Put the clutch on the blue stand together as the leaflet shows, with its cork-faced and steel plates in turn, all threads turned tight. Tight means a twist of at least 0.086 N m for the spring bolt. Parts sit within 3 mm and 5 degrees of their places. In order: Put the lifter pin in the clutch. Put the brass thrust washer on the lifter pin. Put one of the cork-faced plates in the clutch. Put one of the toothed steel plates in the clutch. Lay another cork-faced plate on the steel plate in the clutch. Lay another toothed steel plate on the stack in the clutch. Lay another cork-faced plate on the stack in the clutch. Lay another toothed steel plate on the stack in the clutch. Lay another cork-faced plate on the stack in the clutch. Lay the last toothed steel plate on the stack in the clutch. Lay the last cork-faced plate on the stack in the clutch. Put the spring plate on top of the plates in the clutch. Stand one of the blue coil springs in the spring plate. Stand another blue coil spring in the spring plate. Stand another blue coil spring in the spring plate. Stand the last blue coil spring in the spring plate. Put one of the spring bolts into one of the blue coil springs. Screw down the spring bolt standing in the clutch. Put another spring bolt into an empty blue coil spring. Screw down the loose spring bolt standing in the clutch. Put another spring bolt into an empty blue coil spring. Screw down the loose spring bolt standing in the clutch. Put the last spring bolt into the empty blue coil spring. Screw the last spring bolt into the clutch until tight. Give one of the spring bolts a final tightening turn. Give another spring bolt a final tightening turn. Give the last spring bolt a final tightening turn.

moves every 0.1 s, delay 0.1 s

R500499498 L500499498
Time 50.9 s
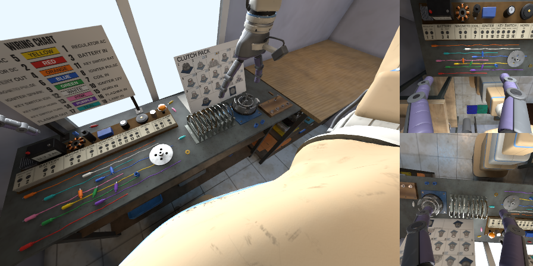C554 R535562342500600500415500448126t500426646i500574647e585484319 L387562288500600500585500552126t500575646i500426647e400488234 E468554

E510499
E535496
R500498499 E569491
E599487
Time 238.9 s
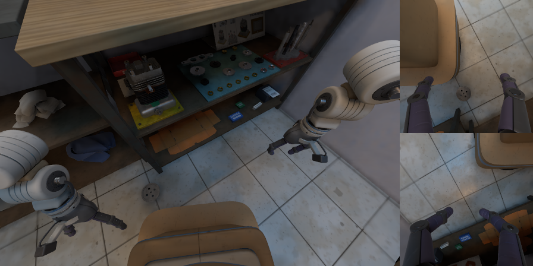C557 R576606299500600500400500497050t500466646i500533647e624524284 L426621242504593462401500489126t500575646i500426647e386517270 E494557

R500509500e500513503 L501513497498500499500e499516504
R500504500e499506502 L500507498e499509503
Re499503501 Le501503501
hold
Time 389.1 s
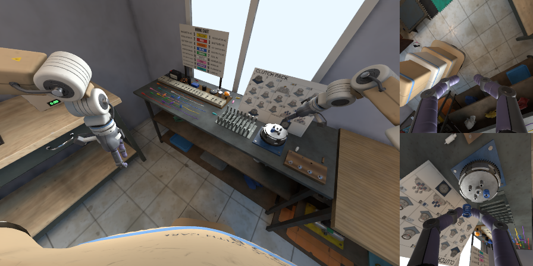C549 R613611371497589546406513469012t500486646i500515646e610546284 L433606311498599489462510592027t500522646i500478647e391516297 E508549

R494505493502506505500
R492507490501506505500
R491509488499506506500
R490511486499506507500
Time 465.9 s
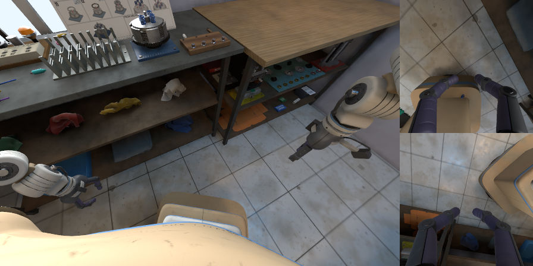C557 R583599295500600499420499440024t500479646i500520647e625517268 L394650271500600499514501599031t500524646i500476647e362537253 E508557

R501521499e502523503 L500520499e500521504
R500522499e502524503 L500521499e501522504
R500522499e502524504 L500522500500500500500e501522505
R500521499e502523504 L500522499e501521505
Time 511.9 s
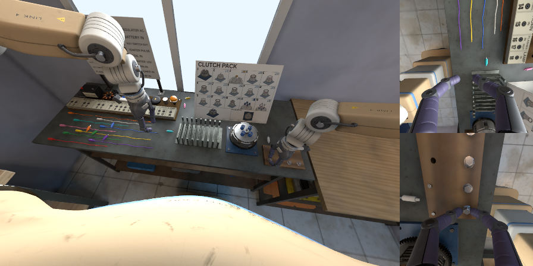C557 R587646309500600500487500401012t500485646i500514647e619542281 L454606330500600500514500599023t500520646i500480647e409515310 E508557

R500499498500500500500t500504500i500495500
Rt500502500i500499500
R500499499t500504498i500493497
Rt500509496i500486493
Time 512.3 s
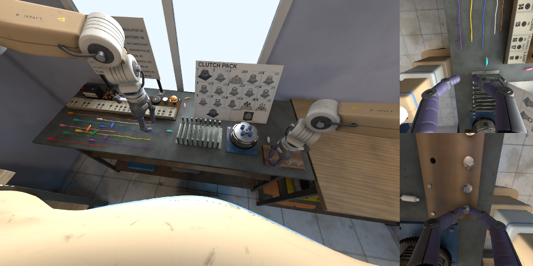C557 R587646309500600500487500401008t500487646i500512647e619542281 L454606330500600500514500599023t500520646i500480647e409515310 E508557

Rt500512494i500480490
R499495499i500481491
R499491499t500512495
R500489499
R499488499
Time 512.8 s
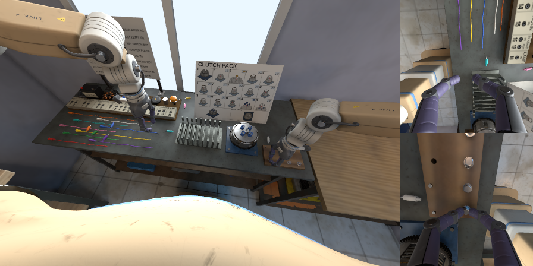C557 R587644309500600500487500401006t500488645i500511646e619541280 L454606330500600500514500599023t500520646i500480647e409515310 E508557

R498483501500497500500
R496478503500492500500
R492479507500479500500
R487482511500464500500e485484513
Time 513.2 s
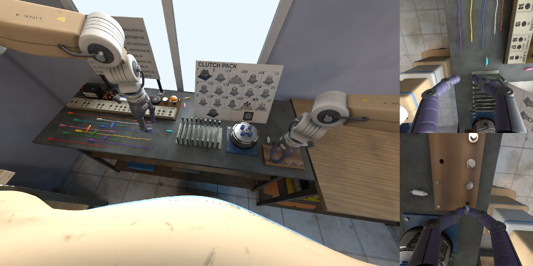C557 R585637310500600500496500400006t500488645i500511646e619536281 L454606330500600500514500599023t500520646i500480647e409515310 E508557

R484483514500455500500e481483515
R482482516500452500500e478483515
R482482516500450500500e478482514
R482482516500450500500
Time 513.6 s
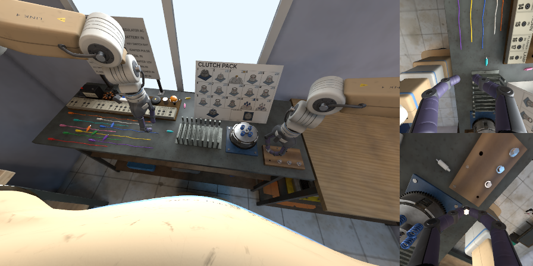C557 R579630317500600500558500419006t500488645i500511646e611528287 L454606330500600500514500599023t500520646i500480647e409515310 E508557

R482481517500450500500
R482481517501450500500
R482482516501451500500
R482483516500451500500
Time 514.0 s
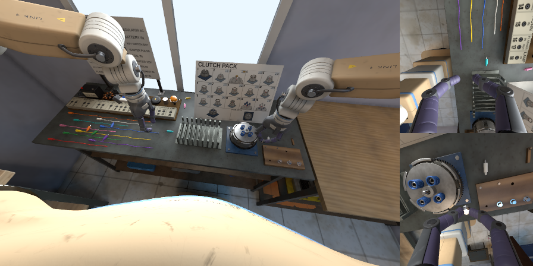C557 R571622324500600500598500480006t500488645i500511646e601521291 L454606330500600500514500599023t500520646i500480647e409515310 E508557

R483483515500453500500e476490507
R484484515501454501500e478493506
R488488511501462501500e482494504
R492493507500470500500e483497504
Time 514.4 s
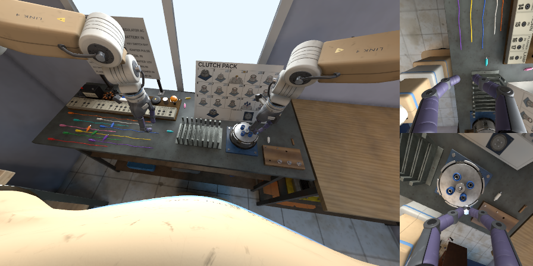C557 R564616331500600500589500546006t500488645i500511646e592517293 L454606330500600500514500599023t500520646i500480647e409515310 E508557

R495503504500483500500
R497510502501493500500
R499508500
R500502499
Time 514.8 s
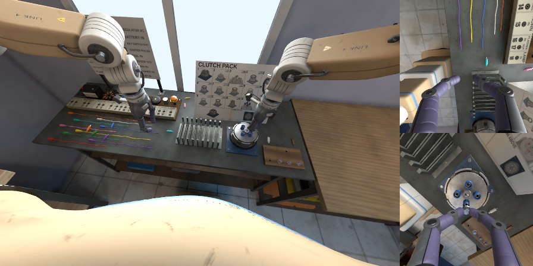C557 R562618333500600500576500565006t500488645i500511646e589518294 L454606330500600500514500599023t500520646i500480647e409515310 E508557

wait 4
R501499498
hold
R501499498
hold
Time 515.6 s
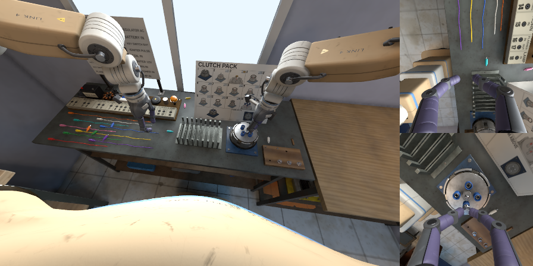C557 R562619333500600500577500564006t500488645i500511646e589518294 L454606330500600500514500599023t500520646i500480647e409515310 E508557

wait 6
R501499497
R502500497
R502503497
R501505498
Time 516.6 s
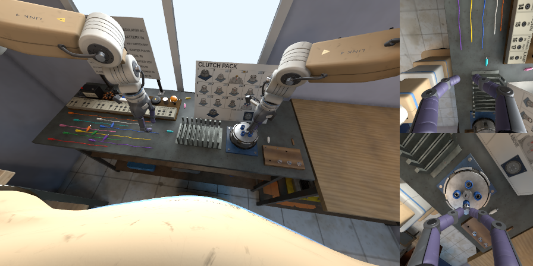C557 R562619333500600500577500564006t500488645i500511646e590519294 L454606330500600500514500599023t500520646i500480647e409515310 E508557

R500507499
R500507499
hold
R501500498500500500500
